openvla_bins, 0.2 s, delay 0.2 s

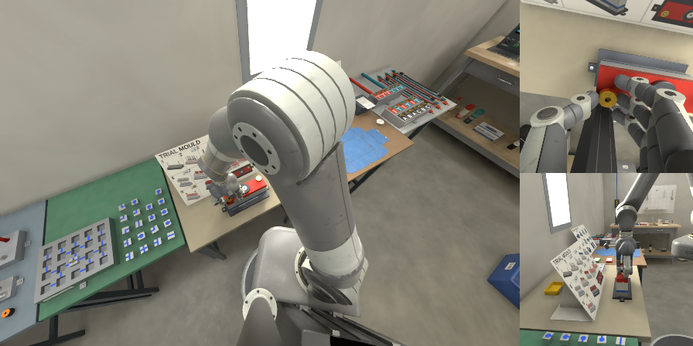R -140 112 774, 0 52 85, 81 -50 31, 25, tips 0 -23 176, 30 21 178, 0 25 179, -30 21 178. Base. Camera 859, 0 -52 -85

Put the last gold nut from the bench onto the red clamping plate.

128 127 129 128 156 175 16 128 128 128 128 128 128 128 129 128 128 128 128 128 128 128
